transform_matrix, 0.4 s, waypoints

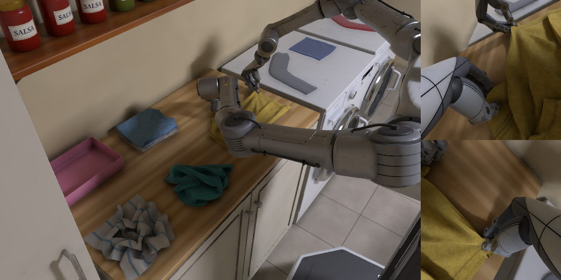R 681 -354 26, -34 -1 -94, 94 3 -34, 0, tips 17 42 135, 26 54 136, 8 55 137, -11 51 131. L 740 -139 15, 3 -5 -100, -37 93 -5, 13, tips 17 -40 131, 25 -68 134, 6 -71 134, -11 -71 131. Base. Camera 128 864 915, 41 -63 -67, -84 -54 0
right matrix: -0.030 0.939 -0.343 0.681 1.000 0.027 -0.013 -0.354 -0.003 -0.344 -0.939 0.026; gripper: 0.000; thumb: 0.017 0.042 0.135; index: 0.026 0.054 0.136; middle: 0.008 0.055 0.137; ring: -0.011 0.051 0.131
left matrix: -0.929 -0.369 0.027 0.740 -0.370 0.928 -0.048 -0.139 -0.007 -0.055 -0.998 0.015; gripper: 0.013; thumb: 0.017 -0.040 0.131; index: 0.025 -0.068 0.134; middle: 0.006 -0.071 0.134; ring: -0.011 -0.071 0.131
base: 0.000 0.000 0.000

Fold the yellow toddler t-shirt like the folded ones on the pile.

right matrix: -0.029 0.934 -0.357 0.681 1.000 0.027 -0.011 -0.354 -0.001 -0.357 -0.934 0.026; thumb: 0.023 0.084 0.113; index: 0.018 0.030 0.124; middle: 0.005 0.040 0.128
left matrix: -0.929 -0.368 0.031 0.741 -0.370 0.928 -0.055 -0.139 -0.008 -0.062 -0.998 0.012; gripper: 0.005; thumb: 0.017 -0.048 0.130; index: 0.024 -0.061 0.133; middle: 0.006 -0.067 0.134; ring: -0.011 -0.067 0.131
